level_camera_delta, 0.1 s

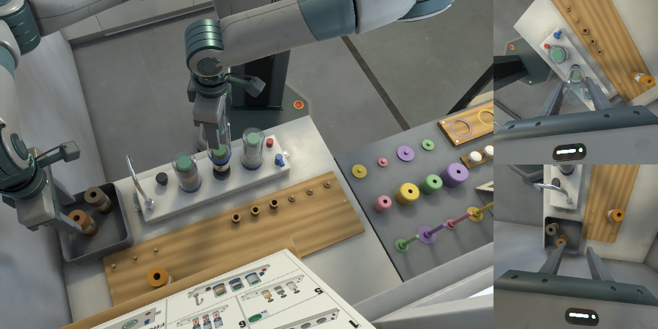R -345 722 229, 0 100 0, 37 0 -93, 55. L -57 719 422, 0 100 -1, -16 -1 -99, 57. Base. Camera 964, 1 90 43, 100 -1 0

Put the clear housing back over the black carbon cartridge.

L500548499500500500489 B500500500
